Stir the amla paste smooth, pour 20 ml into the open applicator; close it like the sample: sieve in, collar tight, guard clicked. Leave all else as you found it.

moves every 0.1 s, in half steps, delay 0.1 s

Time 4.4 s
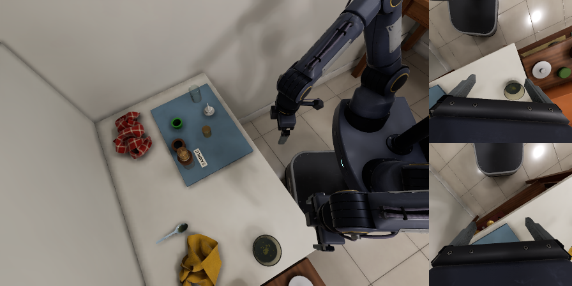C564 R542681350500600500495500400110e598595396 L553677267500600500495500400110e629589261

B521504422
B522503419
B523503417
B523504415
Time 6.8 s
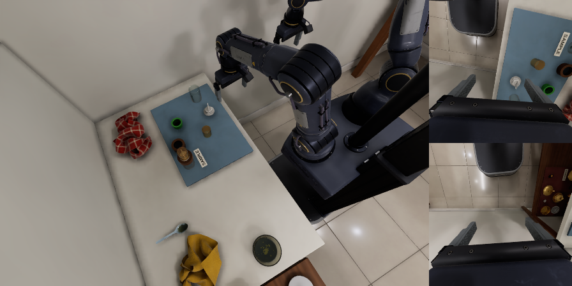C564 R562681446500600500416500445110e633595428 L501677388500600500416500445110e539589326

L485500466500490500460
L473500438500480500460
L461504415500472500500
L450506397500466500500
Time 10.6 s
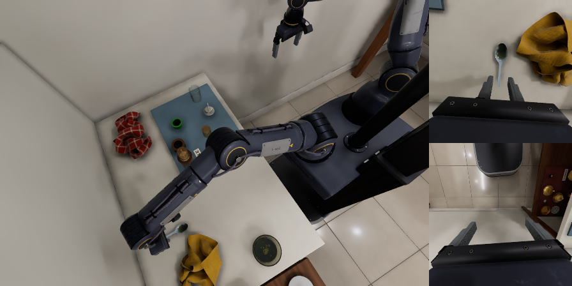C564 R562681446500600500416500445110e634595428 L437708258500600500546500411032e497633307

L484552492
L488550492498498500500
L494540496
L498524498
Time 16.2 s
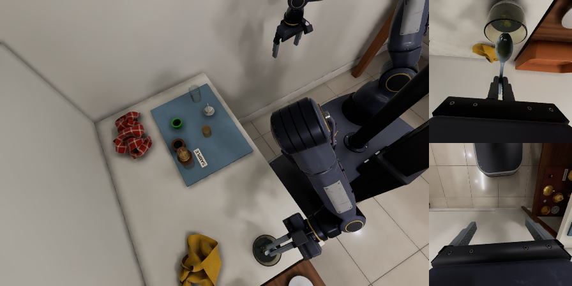C564 R562681446500600500416500445110e633595428 L523684246418544463542501409007e533599301

L488540490500502498500
L490546492
L496544498
L502538500
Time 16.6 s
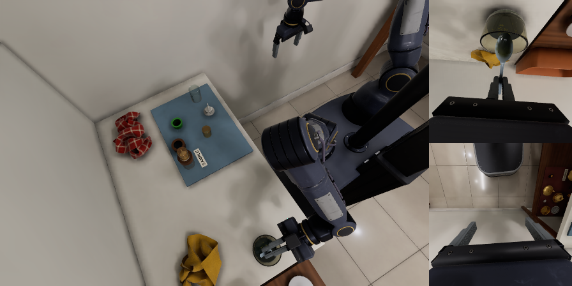C564 R562681445500600500416500445110e633595428 L521693245418545463541500409007e528607293

L502526500
L488516508
L470510518
L458504509
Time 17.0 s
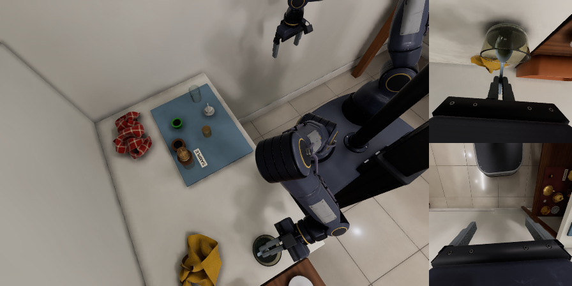C564 R562680445500600500416500445110e633595428 L519698246418545463541500409007e526610291

L458500485
L479498462
L505498454
L533498465
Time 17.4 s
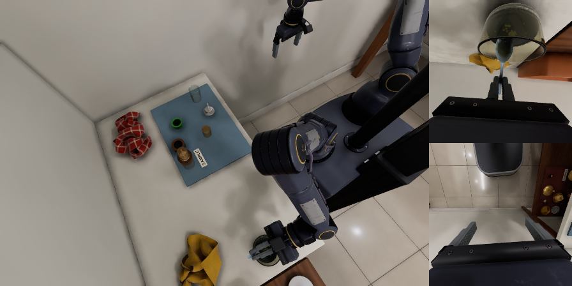C564 R562681446500600500416500445110e633595428 L512698242418544463541500409007e524609294

L548498489
L542498517
L527498540
L499498544
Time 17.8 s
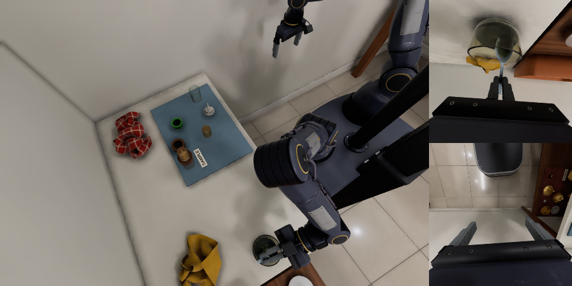C564 R562681445500600500416500445110e633595428 L520698243418545463541500409007e525611289

L473498536
L458500511
L458498483
L479498462
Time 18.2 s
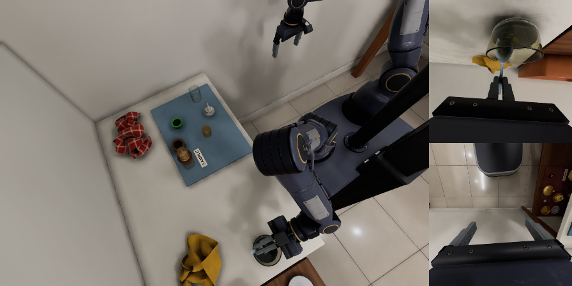C564 R562681446500600500416500445110e633595428 L514698246418545463541500409007e525609293

L505498454
L533500467
L548498489
L542498515
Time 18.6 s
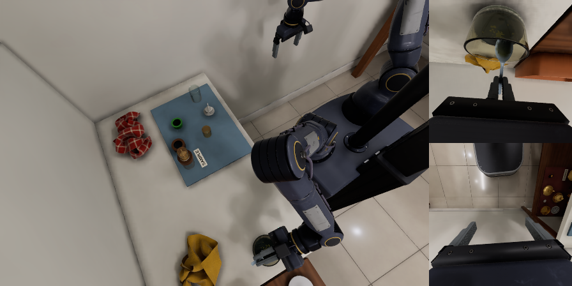C564 R562681445500600500416500445110e633595428 L517698239418545463541500409007e525612289

L527498538
L499498544
L473498538
L458500513
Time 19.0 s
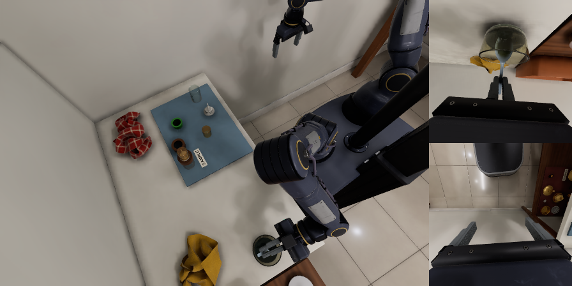C564 R562681446500600500416500445110e633595428 L518698247418545463541500409007e525610292

L458498483
L479498462
L507498454
L531500465
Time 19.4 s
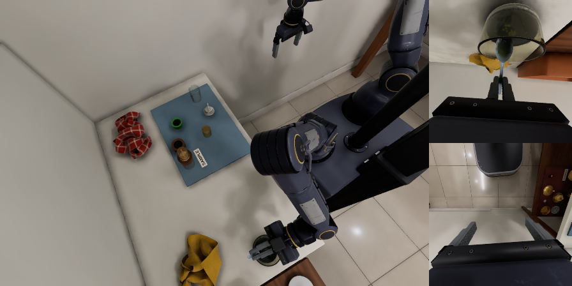C564 R562681446500600500416500445110e633595428 L513698240418545463541500409007e524610292

L548498489
L542498517
L527498540
L499498544
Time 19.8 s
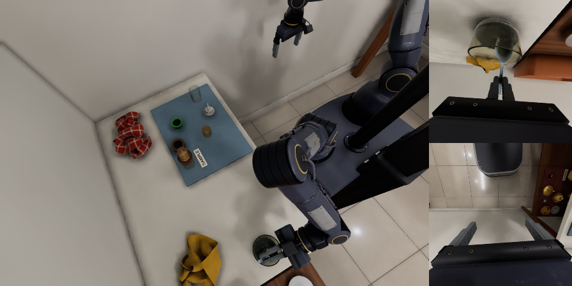C564 R562681445500600500416500445110e633595428 L520698243418545463541500409007e525612289

L473498536
L456500511
L458500483e498490516
L479498462
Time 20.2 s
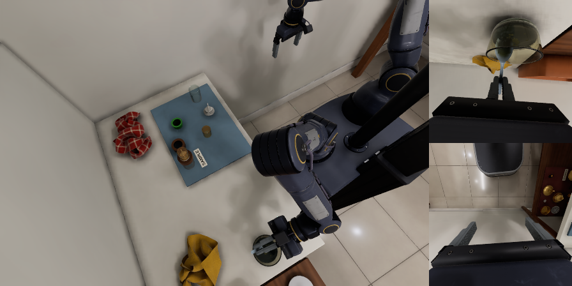C564 R562681446500600500416500445110e633595428 L513698245418545463541500409007e524609294

L507498454
L531498465
L546498489
L542498517
